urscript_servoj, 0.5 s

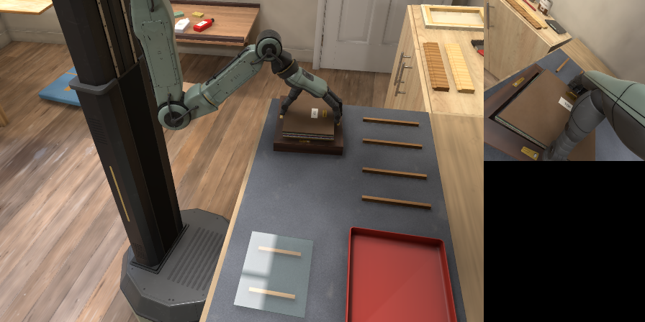R joints -26 -6 136 -8 -93 7, 454 167 73, 2 -3 -100, 97 26 1, 115, tips 20 -26 141, 27 136 143, 5 135 145, -16 135 141. Torso joints 714. Base. Camera 691 -870 831, -31 68 -67, 92 38 -4
servoj([-0.4526, -0.0976, 2.3717, -0.1450, -1.6260, 0.1250])
rq_move(0)
set_thumb([0.020, -0.026, 0.141])
set_index([0.027, 0.136, 0.143])
set_middle([0.005, 0.135, 0.145])
set_ring([-0.016, 0.135, 0.141])
set_torso([0.714])
set_base([0.000, 0.000, 0.0000])

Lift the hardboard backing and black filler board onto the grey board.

servoj([-0.4525, -0.0914, 2.3781, -0.1470, -1.6393, 0.1240])
set_thumb([0.021, 0.011, 0.149])
set_index([0.026, 0.111, 0.150])
set_middle([0.006, 0.121, 0.148])
set_ring([-0.016, 0.129, 0.143])
set_base([0.000, 0.000, -0.0004])
